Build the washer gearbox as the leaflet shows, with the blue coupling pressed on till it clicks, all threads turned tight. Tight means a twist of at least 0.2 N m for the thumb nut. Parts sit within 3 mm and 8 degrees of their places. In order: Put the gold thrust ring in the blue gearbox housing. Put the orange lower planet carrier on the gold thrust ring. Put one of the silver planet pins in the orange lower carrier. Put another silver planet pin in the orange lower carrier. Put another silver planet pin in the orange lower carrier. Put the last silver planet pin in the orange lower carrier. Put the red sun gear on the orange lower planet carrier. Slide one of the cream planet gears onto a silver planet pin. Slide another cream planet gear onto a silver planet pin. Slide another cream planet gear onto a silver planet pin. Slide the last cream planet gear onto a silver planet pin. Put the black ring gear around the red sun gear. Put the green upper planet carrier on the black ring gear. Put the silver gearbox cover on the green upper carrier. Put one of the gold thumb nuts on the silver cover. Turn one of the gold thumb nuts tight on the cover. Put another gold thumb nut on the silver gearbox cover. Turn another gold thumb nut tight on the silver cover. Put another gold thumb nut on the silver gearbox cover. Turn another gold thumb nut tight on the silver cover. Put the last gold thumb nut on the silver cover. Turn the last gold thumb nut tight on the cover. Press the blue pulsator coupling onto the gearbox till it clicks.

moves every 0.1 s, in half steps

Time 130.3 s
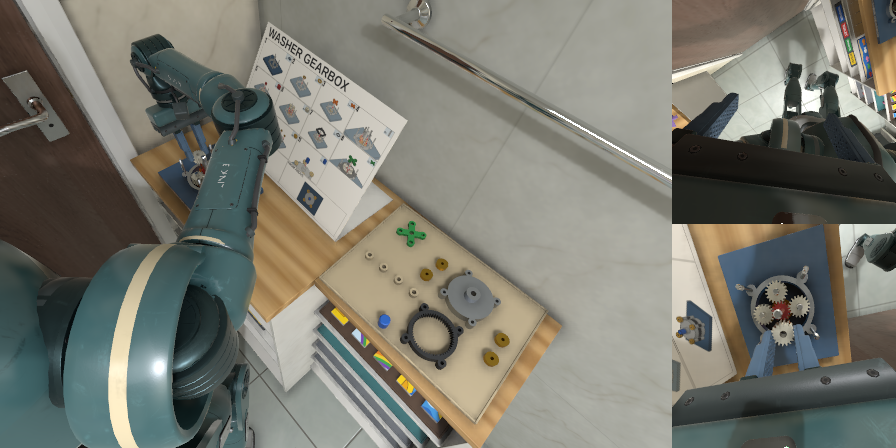C555 R435653398518597482428501430025e476590353 L353561321500600500600500501110e297542286

R500510500
R500510500
R500508500
R500506500
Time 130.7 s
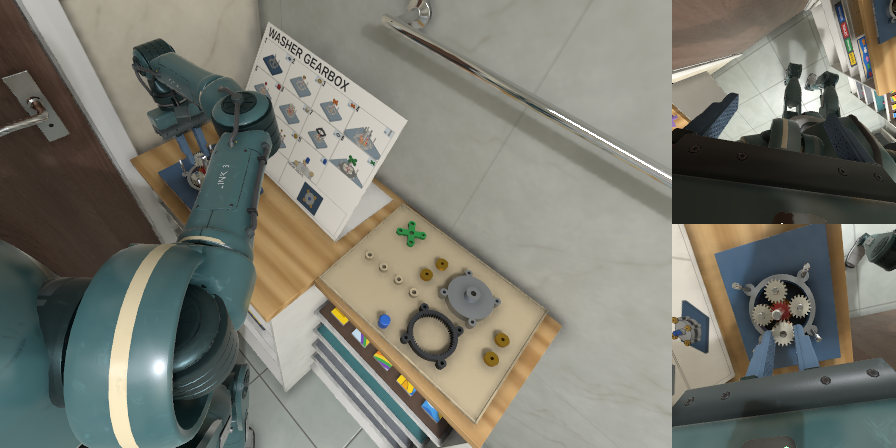C555 R435655398518597482428501430025e476591353 L353561321499600500600501501110e297542286

R500504500
hold
hold
hold
R500504500
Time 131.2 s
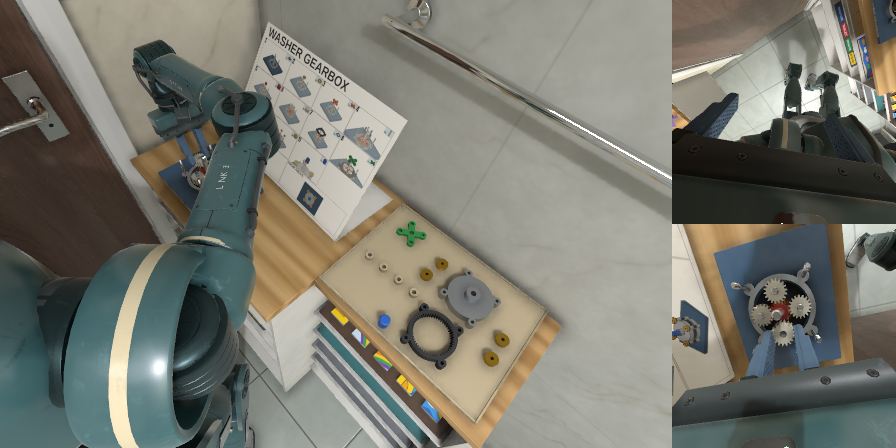C555 R435656398518597482428501430025e476591353 L353561321499600500600501501110e297542286

R500510500
R500518500
R500522500
R500520500
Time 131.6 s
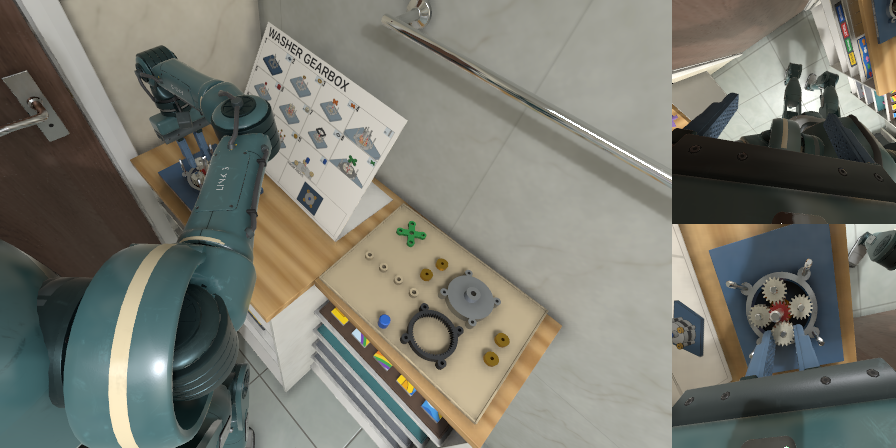C555 R435659398518597482428501430025e475593353 L353561321499600500600501501110e297542286

R500514500500500498510
R498506500500500498508
R498502500
hold
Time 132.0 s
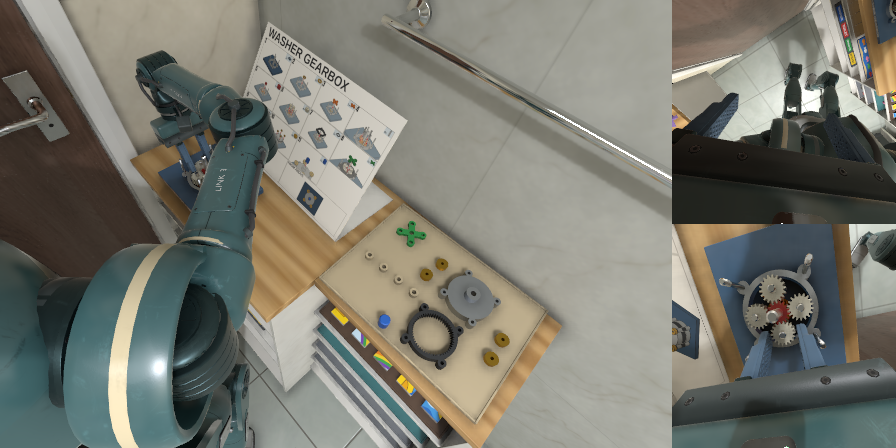C555 R435661398519597482428501430033e474594353 L353561321499600500600501501110e297542286

hold
hold
R500490500
R500478500
R500456500
